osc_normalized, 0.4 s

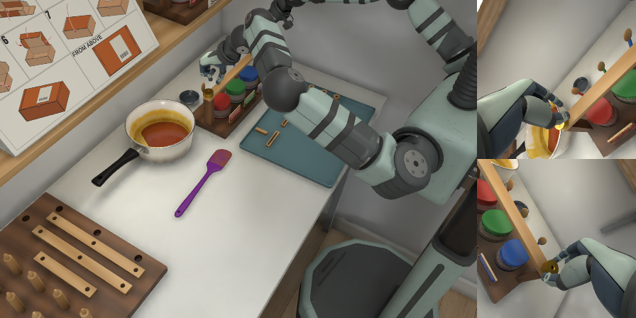R 686 -74 151, -1 0 -100, 90 43 -1, 12, tips 13 22 105, 12 56 105, 6 38 53, -8 36 47. L 644 178 172, 0 0 -100, -98 -18 0, 5, tips 13 -27 105, 13 -52 106, 5 -37 62, -8 -34 56. Base. Camera -48 888 971, 42 -50 -76, -74 -67 3

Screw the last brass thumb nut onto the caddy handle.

[0.001, 0.002, 0.006, 0.000, 0.000, 0.000, 1.00, 0.000, 0.000, 0.000, 0.000, 0.000, 0.000, 0.000, 0.000, 0.000, 0.000, 0.000, 0.000, 0.000, 0.000, 0.000, 0.000, 0.000, 0.000, 0.88, 0.000, 0.000, 0.000, 0.000, 0.000, 0.000, 0.000, 0.000, 0.000, 0.000, 0.000, 0.000, 0.000, 0.000, 0.000]
